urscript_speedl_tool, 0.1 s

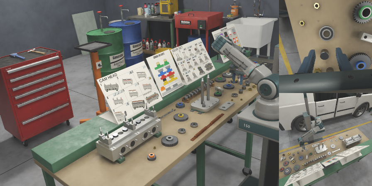R 639 805 1912, 0 100 -1, -72 0 69, 45. Base. Camera 906, -4 40 92, 100 9 0

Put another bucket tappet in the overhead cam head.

speedl(in_tool([-0.086, -0.019, 0.102, 0.00, 0.00, 0.00]), a=5)
rq_move(152)
set_base([0.000, 0.000, 0.00])
